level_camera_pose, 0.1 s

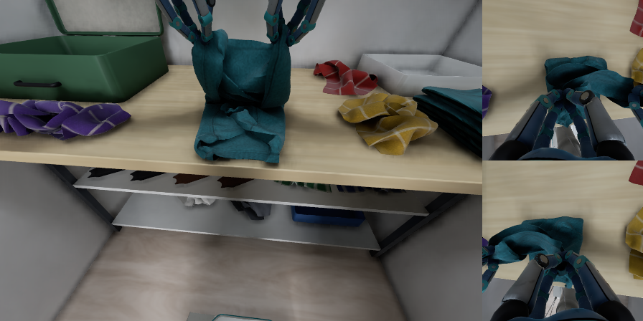R 67 36 343, -13 91 39, 61 39 -70, 0, tips 0 -4 123, 5 0 125, 0 9 123, -10 0 122. L -70 38 355, 20 91 36, 73 -38 57, 1, tips 0 11 125, 6 0 125, 0 -4 125, -11 0 121. Base. Head 5 42. Camera 1000, 0 67 74, 100 0 0
R517509336487591539561539430000t500500500i500500500m500500500r500500500 L483509339520591536573462557001t500500500i500500500m500500500r500500500 B500500500 E500500

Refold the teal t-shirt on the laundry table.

R517511333486590541560540431000t500528477i462500459m500463467r535500468 L482511337521590538572460556000t500469475i458500459m500537460r534500472 E500499
